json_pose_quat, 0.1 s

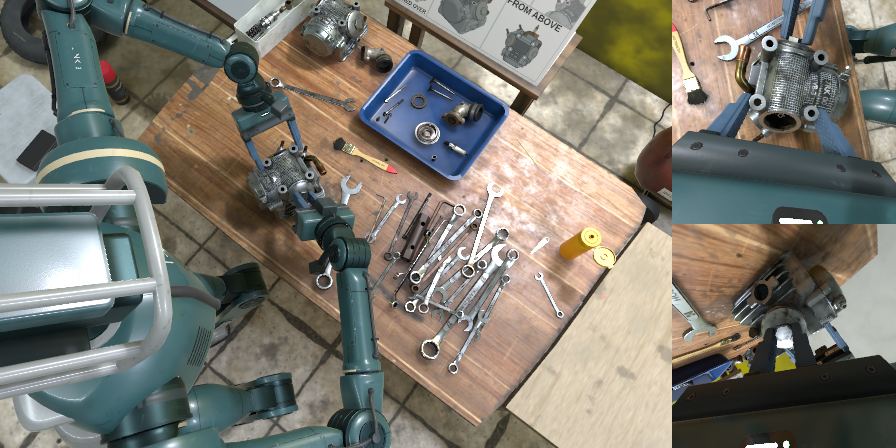R 356 204 89, -19 82 -55, -93 3 37, 21. L 331 311 100, 12 -55 -83, -97 -23 1, 82. Base. Camera 290 -184 1098, 11 30 -95, 96 -29 2
{"right": {"position": [0.356, 0.204, 0.089], "rotation": [0.202, -0.548, 0.687, 0.432], "gripper": 0.021}, "left": {"position": [0.331, 0.311, 0.100], "rotation": [0.187, 0.749, -0.592, 0.229], "gripper": 0.082}, "base": [0.000, 0.000, 0.000]}

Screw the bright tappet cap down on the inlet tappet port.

{"right": {"rotation": [0.094, -0.369, 0.798, 0.467], "gripper": 0.010}, "left": {"position": [0.331, 0.312, 0.100], "rotation": [0.187, 0.750, -0.592, 0.228], "gripper": 0.070}}
